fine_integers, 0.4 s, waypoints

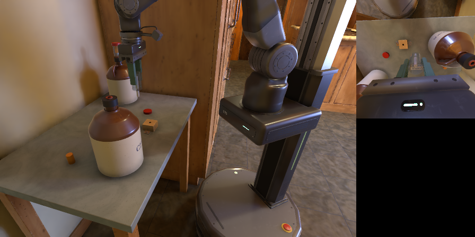R 511 -142 244, 0 0 -100, 59 81 0, 35. Camera 631 510 460, -34 -80 -50, -92 39 0
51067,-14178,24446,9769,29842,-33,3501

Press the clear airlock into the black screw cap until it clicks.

58997,-5371,32264,5091,30992,-52,1972
